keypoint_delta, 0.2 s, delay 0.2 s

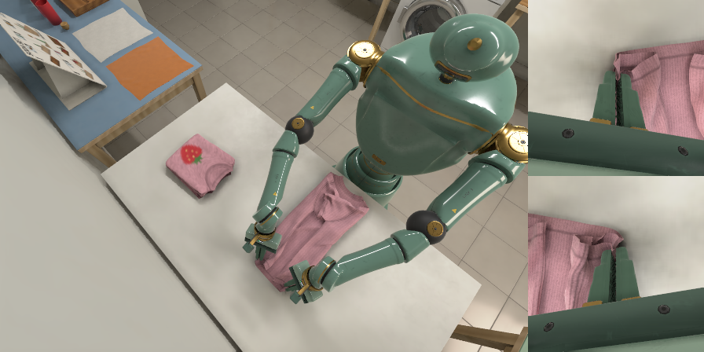R -33 930 121, -13 88 -46, -92 6 39, 3. L 64 930 22, -47 87 -13, -39 -8 92, 4. Base. Camera 948, -2 91 42, 100 2 0

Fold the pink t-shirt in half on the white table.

R501503499496500502504500499 L499502501499501505503502496 B500500500
